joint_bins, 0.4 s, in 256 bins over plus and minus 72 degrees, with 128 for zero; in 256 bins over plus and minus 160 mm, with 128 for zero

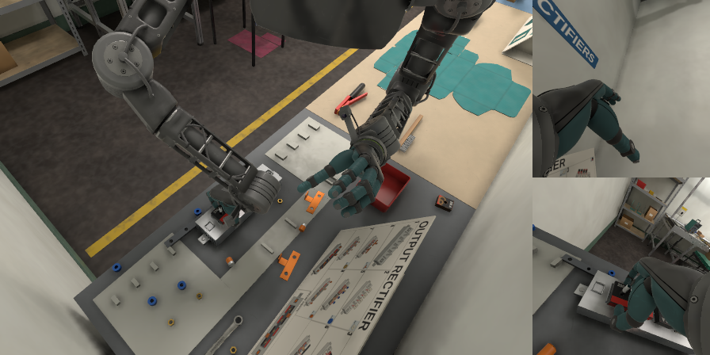R joints 71 15 -120 89 78 -92 -156, 373 -135 39, 10 -6 -99, -49 -87 0, 25, tips 16 19 107, 16 74 108, 6 45 63, -10 43 56. L joints -25 3 -15 134 35 -1 4, 460 93 395, 77 -61 -15, -50 -44 -75, 96, tips 15 12 123, 21 -106 124, 4 -106 125, -13 -107 122. Torso joints 486. Base. Camera 745 87 805, -56 -16 -81, -30 95 3

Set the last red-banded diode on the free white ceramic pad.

128 128 128 128 128 128 128 88 127 122 131 127 135 130 128 128 128 128 128 128 128 128 128 128 128 128 128 255 128 128 128 128 128 128 128 128 128 128 128 128 128 128 128 128
